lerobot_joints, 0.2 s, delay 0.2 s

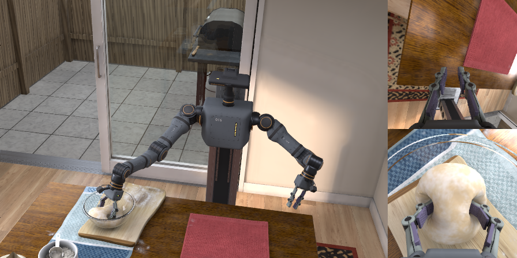R joints 57 25 45 7 -76 -159, 707 -501 56, 40 -25 -88, -62 -79 -6, 82. L joints 26 54 98 74 -101 -147, 522 377 126, 27 -32 -91, 29 -87 39, 25. Torso joints 559. Camera 2259 110 1376, -88 -12 -46, -15 99 4
{"right_j1.pos": 57.1, "right_j2.pos": 24.8, "right_j3.pos": 44.8, "right_j4.pos": 6.8, "right_j5.pos": -76.4, "right_j6.pos": -158.9, "right_grip.pos": 77, "left_j1.pos": 26.2, "left_j2.pos": 54.2, "left_j3.pos": 97.6, "left_j4.pos": 74.3, "left_j5.pos": -101.2, "left_j6.pos": -146.6, "left_grip.pos": 24, "t1.pos": 559.3}

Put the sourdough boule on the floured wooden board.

{"right_j1.pos": 58.5, "right_j2.pos": 24.3, "right_j3.pos": 40.7, "right_j4.pos": 5.9, "right_j5.pos": -74.7, "right_j6.pos": -159.4, "right_grip.pos": 66, "left_j1.pos": 26.9, "left_j2.pos": 53.1, "left_j3.pos": 97.3, "left_j4.pos": 73.2, "left_j5.pos": -102.1, "left_j6.pos": -146.7, "left_grip.pos": 24, "t1.pos": 558.7}
